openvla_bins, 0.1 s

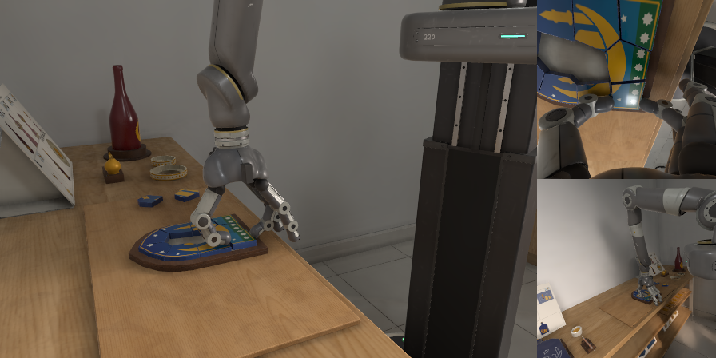R -51 110 802, 6 96 26, 89 -17 41, 39, tips 0 -31 158, 30 94 176, 0 30 160, -30 95 176. Camera 387, -1 -95 -31

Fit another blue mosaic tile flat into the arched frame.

128 128 128 128 128 128 73 128 127 128 128 128 128 128 129 128 128 128 128
